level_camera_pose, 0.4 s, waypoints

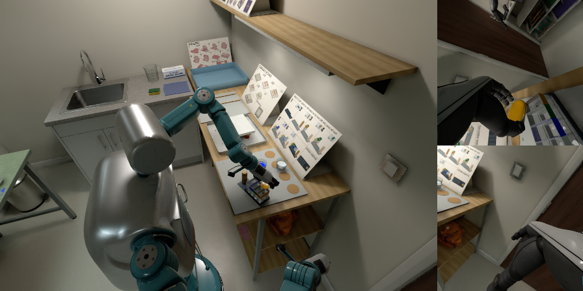R 244 805 285, -8 96 26, 96 0 29, 71, tips 15 -12 123, 16 105 124, 6 43 74. L 164 808 642, 24 92 32, -80 0 60, 47, tips 15 -15 124, 21 -77 125, 4 -77 125. Base. Camera 1832, -4 66 75, 100 6 0
R561701321492596526596500529071t500500500i500500500m500500500 L541702411524592532420500560047t500500500i500500500m500500500 B500500500

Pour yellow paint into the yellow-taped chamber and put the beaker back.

Ri500499500 L541702411524592532420500560033t501483497i500511498m500507498
